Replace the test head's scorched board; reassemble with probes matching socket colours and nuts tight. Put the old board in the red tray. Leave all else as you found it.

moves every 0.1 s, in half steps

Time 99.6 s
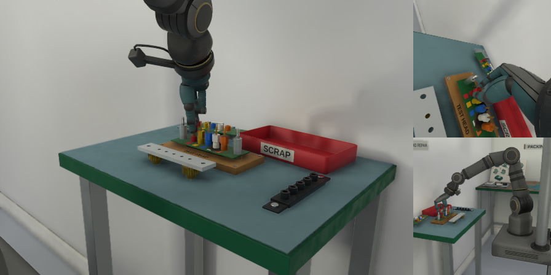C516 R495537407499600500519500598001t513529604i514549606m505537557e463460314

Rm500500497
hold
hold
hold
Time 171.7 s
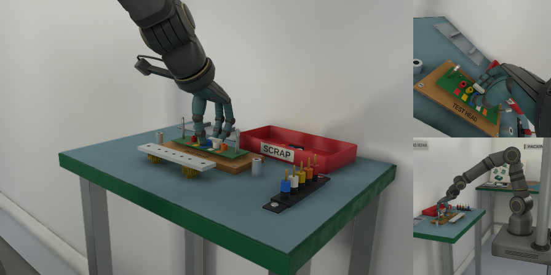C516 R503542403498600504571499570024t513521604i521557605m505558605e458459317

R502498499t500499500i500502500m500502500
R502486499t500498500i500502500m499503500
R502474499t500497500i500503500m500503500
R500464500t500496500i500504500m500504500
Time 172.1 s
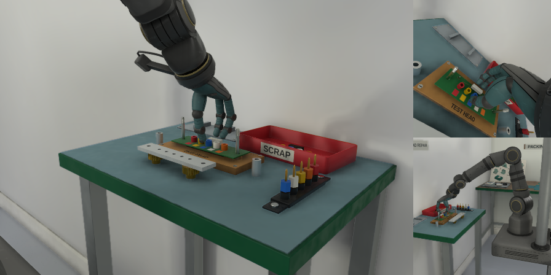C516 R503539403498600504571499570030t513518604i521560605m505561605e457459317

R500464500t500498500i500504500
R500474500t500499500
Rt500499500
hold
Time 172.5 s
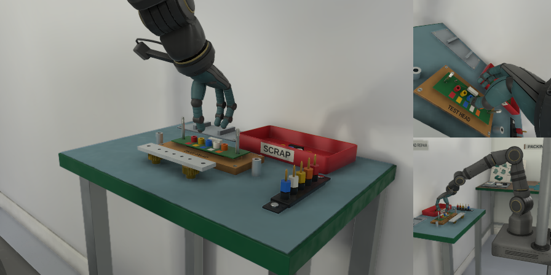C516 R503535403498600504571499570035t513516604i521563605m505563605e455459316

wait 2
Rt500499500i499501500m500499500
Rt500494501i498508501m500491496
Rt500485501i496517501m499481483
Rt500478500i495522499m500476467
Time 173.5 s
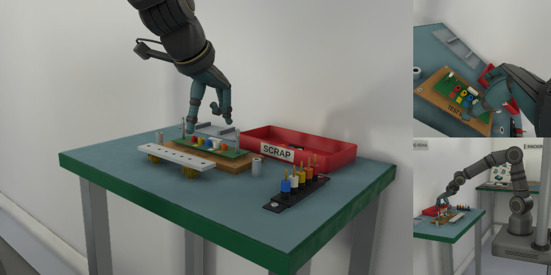C516 R503535403498600504571499570059t513490603i513586605m505537564e455459316

hold
hold
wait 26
R500496500500498500500t500507502i500498501
R497492504500496500500t500513501i500492501
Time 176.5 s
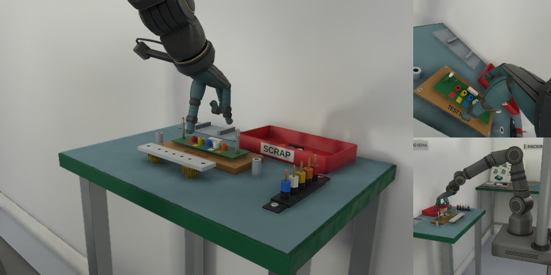C516 R503535403498600504571499571056t513493604i513586605m505537563e455459315

R492488506500492500500t500515501i500488501
R487486509500490500500t500511500i500489500
R479486512499486498500t500511500i500490500
R476486514499482498500t500512500i500490500
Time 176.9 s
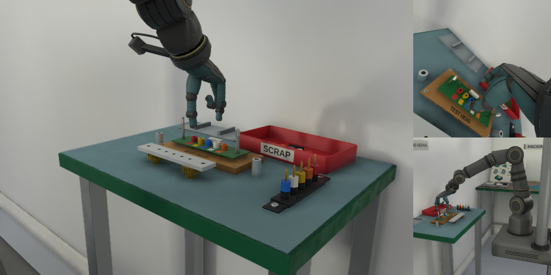C516 R500533404498600503566499575032t513509605i513571606m505537563e454458315

R472488516499480498500t500512500i500489500
R472490516500480500500t500510500i500489500
R470492517500480500500t500501499i500496499
R470492517500478500500t501506498i501492498m500500498
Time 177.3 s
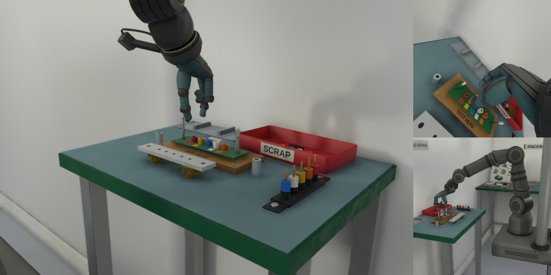C516 R496531407498600503558498581017t513519605i513561606m505536563e454458315

R470492517497478499500t500502500i500497500m501500500
R470492517497478499500t500502500i500496500
R470496517497480499500t500505499i500494499m500500498
R470502517500480500500t500499500i499500500m499500500
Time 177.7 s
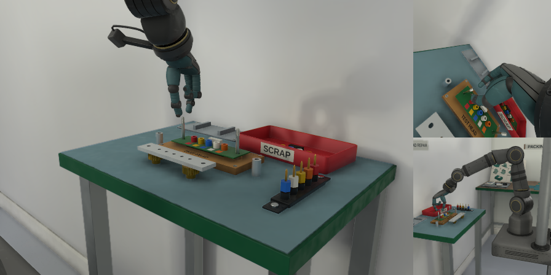C516 R490530410499600501546499589010t513523604i513554604m505536561e454458315

R472508516500480500500t500499501i500503501
R470514517500478500500
R470520517500478500500i500502500m500500501
R470526517499478498500e527506509
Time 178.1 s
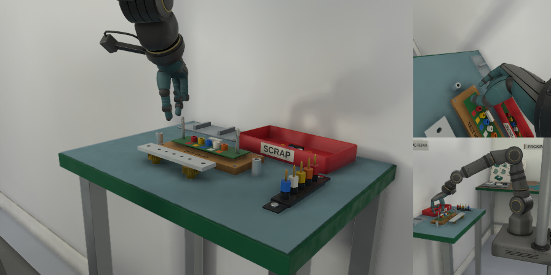C516 R485533413499600501535499594014t513521605i513558605m505536562e456459317

R472528516499480498500
R474526515499480498500
R476520514500482500500
R478516513498484501500
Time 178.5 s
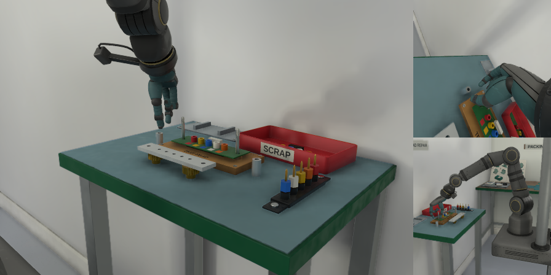C516 R480537415500600500524500597014t513521605i513558605m505536562e460460318

R485512510
R490508507500492500500
hold
hold
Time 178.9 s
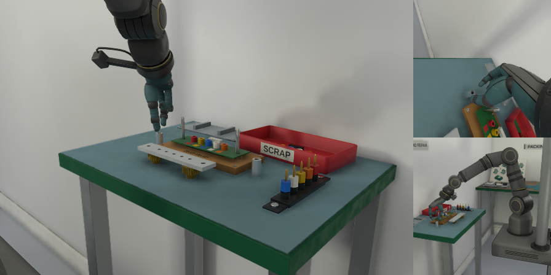C516 R479538417500600500519500598014t513521605i513558605m505536562e462461320

hold
R501514497
R498526496499500503500
R498532496
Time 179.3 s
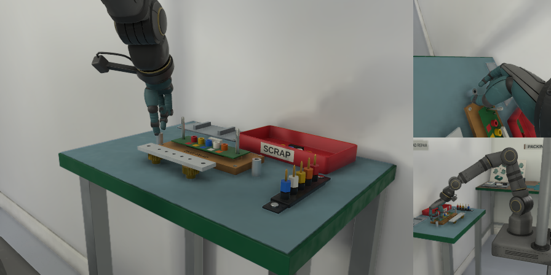C516 R478541416499600500519500598014t513521605i513558605m505536562e463461320

R499528498
hold
R501508497
hold
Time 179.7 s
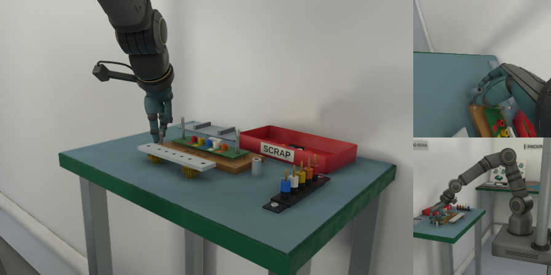C516 R478544416499600500519500598014t513521605i513558605m505536562e464461321

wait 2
Rt500504500i500498500
Rt500506500i500496500
Rt500506500
Rt500506500i500496500
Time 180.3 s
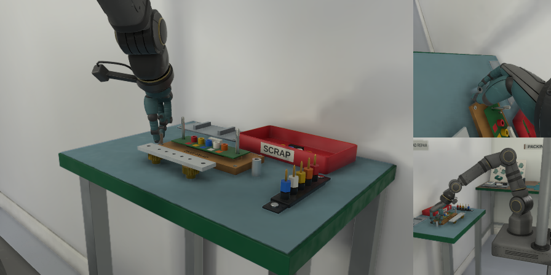C516 R478544416499600500519500598008t513526605i513555605m505536562e464461321

Rt500505500i500496500
Rt500505499i500496500
Rt500506499i500496500
Rt500504499i500497499
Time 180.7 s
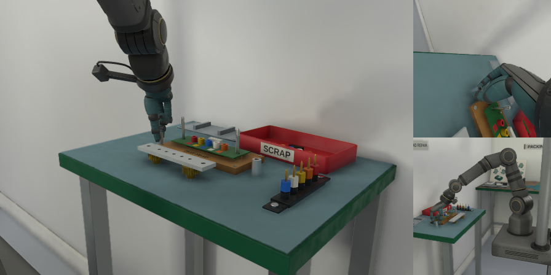C516 R478544416499600500519500598002t513530605i513553606m505536562e464461321

Rt500507498i501493498m500500498
Rt501510496i502489496m500500497
R503498501
R504488500t501511496i502489496m500500497
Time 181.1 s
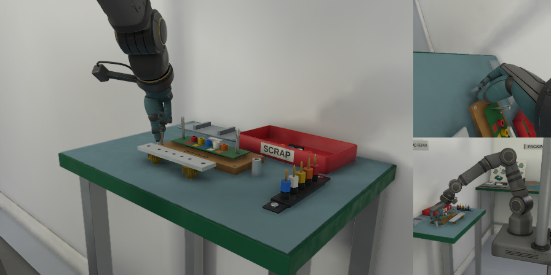C516 R478544416499600500519500598001t513531604i513552605m505536560e464461321

R508472498
R521440492m500500497
R535414485
R550400480
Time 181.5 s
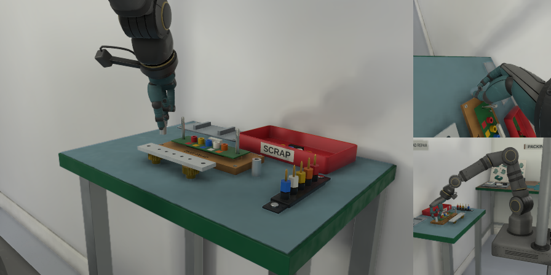C516 R481536415499600500519500598001t513531604i514551605m505537557e462460318

R557408476i501490497m500500497
R550444480
R538484486
R521512492m500501498
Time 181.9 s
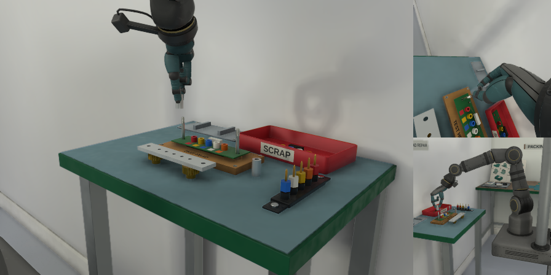C516 R489525412499600500519500598001t513531604i514552605m505537554e459459315

R512518496
R504514498
hold
hold
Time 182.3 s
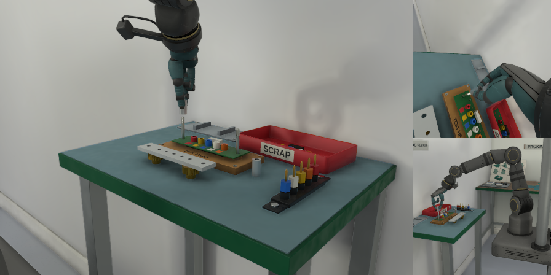C516 R490527411499600500519500598001t513531604i513552605m505538553e460459315

hold
hold
R500498500504500500500
R498500496511500499500
R499504494514502497500
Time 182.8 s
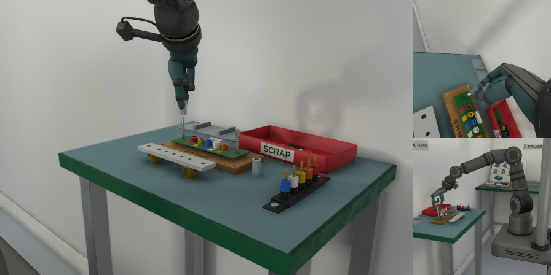C516 R490527411499600502519498598001t513531604i513552605m505538553e460459314

R502506495
R503508496
R502506499
R500508500
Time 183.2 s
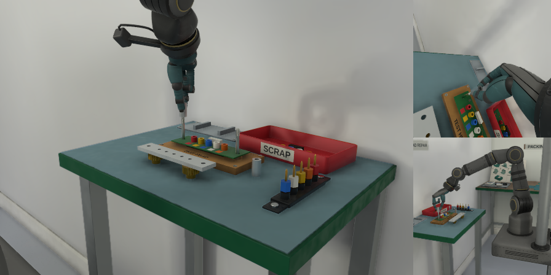C516 R490528411500600507520493598001t513531604i513552605m505538553e457459313

R500510500
R502512499
R502512499
R502512499
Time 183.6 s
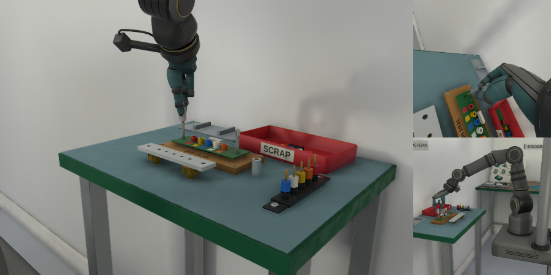C516 R490530411500600507520493598001t513531604i513552605m505538553e458459314

R502512499
R502514499
R500514500
R500514500
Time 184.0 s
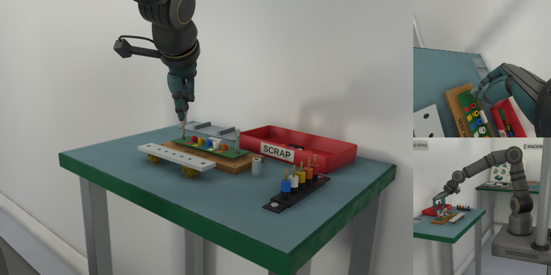C516 R490532411500600507520493598001t513531604i513552605m505538553e459459314

R500512500
R502512499
R503512501
R503512501
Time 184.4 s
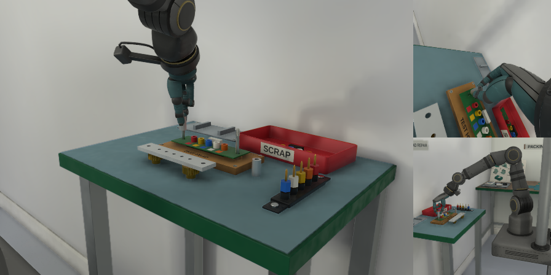C516 R490535411500600507520493598001t513531604i513552605m505538553e461459314

R500512500
R502512499
R500512500t502510497i501489496
R502512499
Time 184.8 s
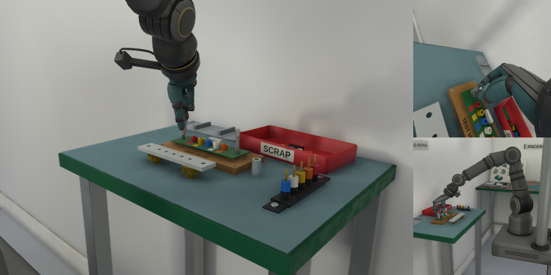C516 R490537411500600507520493598001t513531604i513552605m505538553e462460315

R500514500
hold
hold
R502502499
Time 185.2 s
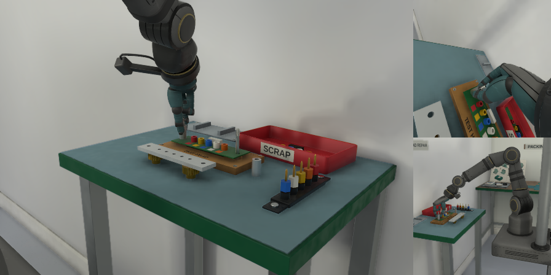C516 R490539411500600507520493598001t514531604i513551605m505538553e463460315

hold
hold
hold
R500500500t500508498i501492498
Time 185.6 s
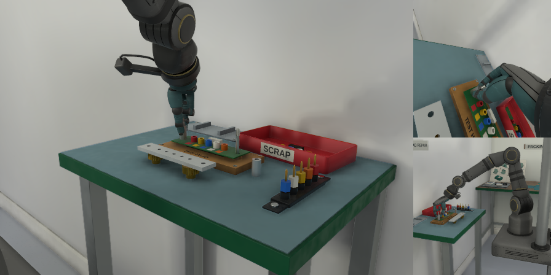C516 R490539411500600507520493598001t514531604i513551605m505538553e463460315

R500502500t500503499i500497499
Rt500499500i500501500
R502498499t500499500i500501500
R502486499t500498500i500501500
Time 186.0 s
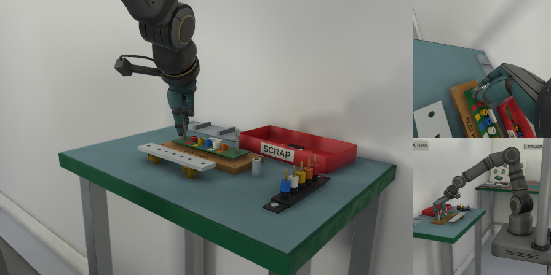C516 R490539411500600507520493598004t514529605i513553605m505538553e463460315

R502470499t500497500i500502500
R502450499t500493500i500506500m500500501
R504436498t500493500m500500502
R513442489i500502500m500498506
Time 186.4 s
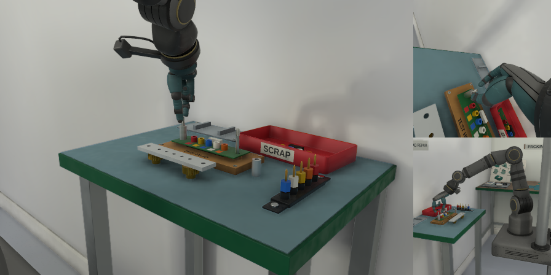C516 R490531411500600507520493598013t513523605i513558605m505537554e459459314

R524458477498498501500t499497500m500499507
R545478455496500500500m500499506
R565490437496500500500m500501504
R581496420496500500500m500500502
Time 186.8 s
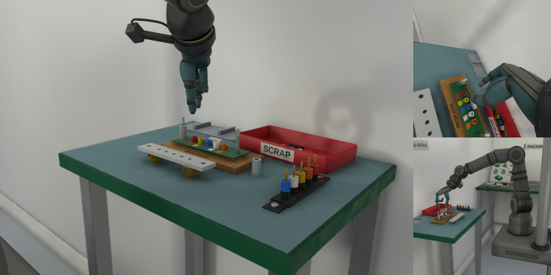C516 R498527403501600505520495598014t513521605i513558605m505536561e454458313

R590500411496500500500m500501501
R592508407494500501500m500500501
R592520407494500501500
R582540419494500501500
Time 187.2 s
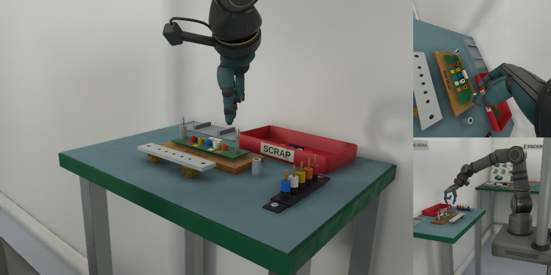C516 R513529387500600502520498598014t513521605i513558605m505536562e454458311

R569556432e560510472
R545558455
R527546473498500501500
R510526488
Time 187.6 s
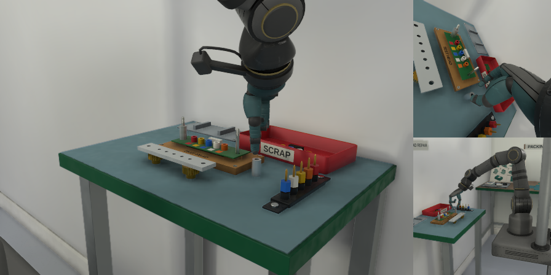C516 R521537379500600501520500598014t513521605i513558605m505536562e463460307

hold
hold
hold
R502512499
R501524497499500498500
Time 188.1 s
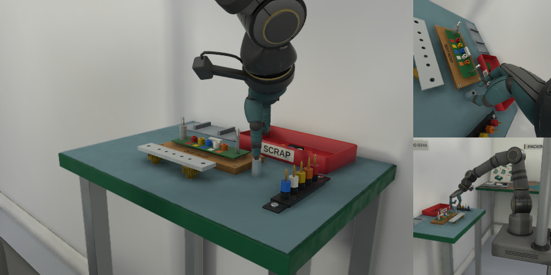C516 R521538379500600500520500598014t513521605i513558605m505536562e464460306

R501532497
R499528498
R500518500
hold
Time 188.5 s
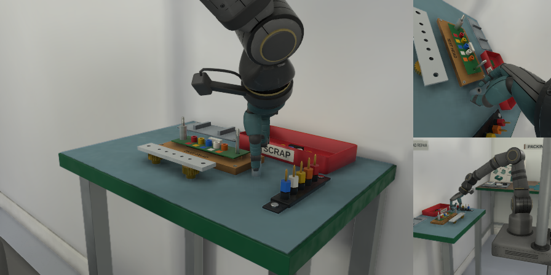C516 R521543379500600500520500598014t513521605i513558605m505536562e467461306

R502502499
hold
hold
Rt500506500i500495500
hold
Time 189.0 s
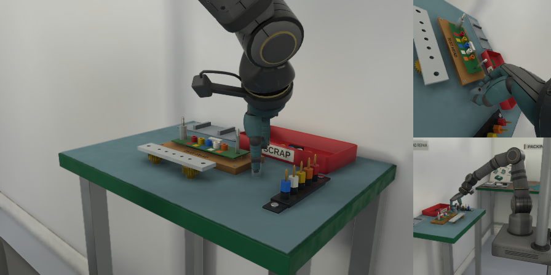C516 R521544379500600500520500598010t513523605i513556605m505536562e467461306

Rt500506500i500495500
Rt500505500i500495500
Rt500505500i500495500
Rt500505500i501495500
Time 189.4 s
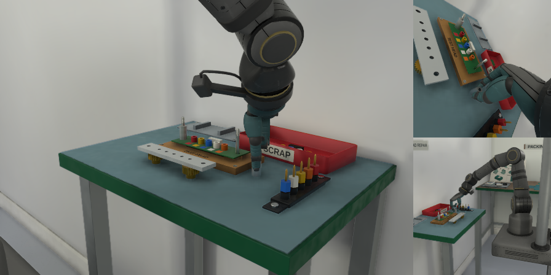C516 R521544379501600500520500598003t513528605i513551606m505536562e467461306

Rt500503499i500497499
Rt500507497i501493497m500500498
Rt501511496i502489496m500500497
hold
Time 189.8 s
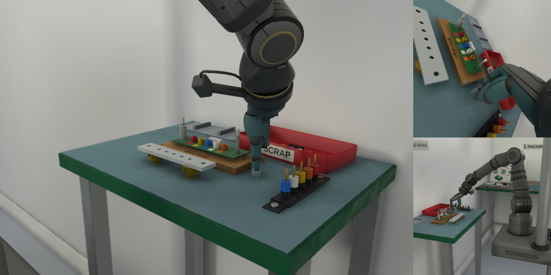C516 R521544379501600500520500598002t513529605i513550605m505536561e467461306

R501494502t501511496m500500497
R499484503m500500497
R494462510
R488434521i501489496m500500497
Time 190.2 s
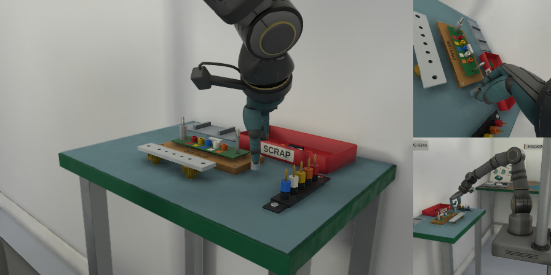C516 R520540379501600500520500598001t513530604i514550605m505536557e465460306

R480412537
R471406550
R470426553m500500498
R473460545
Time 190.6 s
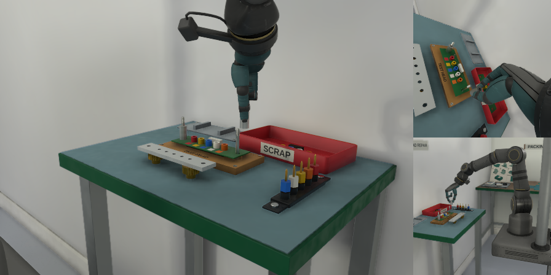C516 R516526387501600500520500598001t513529604i513550605m505537555e458459310

R484490530
R493508517t502511497m500501499
R497512508
hold
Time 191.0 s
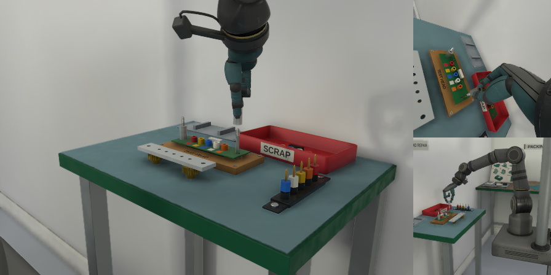C516 R514527390500600500520500598002t513529604i513550605m505537553e459459310

hold
hold
R502500499
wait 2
R502502499502500499500
R503504496505500497500
